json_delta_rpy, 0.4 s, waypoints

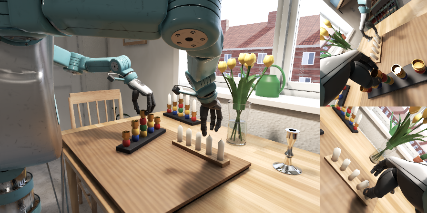R 580 -268 130, 0 1 -100, 98 17 0, 52, tips 15 13 124, 24 80 125, 6 80 125. L 486 9 155, 0 1 -100, -59 81 1, 22, tips 15 -27 124, 24 -64 126, 6 -65 125. Base. Camera 19 -706 374, 60 77 -23, 79 -62 0

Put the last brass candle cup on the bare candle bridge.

{"right": {"position": {"x": 0.4, "y": -1.2, "z": -0.2}, "rotation": {"roll": 0.0, "pitch": 0.1, "yaw": -0.3}, "thumb": {"thumb_x": 0.1, "thumb_y": 0.1, "thumb_z": 0.0}, "index": {"index_x": 0.1, "index_y": 0.0, "index_z": -0.1}, "middle": {"middle_x": 0.0, "middle_y": 0.5, "middle_z": 0.2}}, "left": {"position": {"x": 0.3, "y": 0.0, "z": -1.6}, "rotation": {"roll": -0.4, "pitch": 0.3, "yaw": -41.5}, "grip": 0.08, "thumb": {"thumb_x": 0.5, "thumb_y": -8.9, "thumb_z": -2.1}, "index": {"index_x": -0.8, "index_y": 4.9, "index_z": -1.1}, "middle": {"middle_x": 0.1, "middle_y": 2.5, "middle_z": -1.0}}, "base": {"forward": -0.4, "left": 0.2, "turn_left": 0.0}}
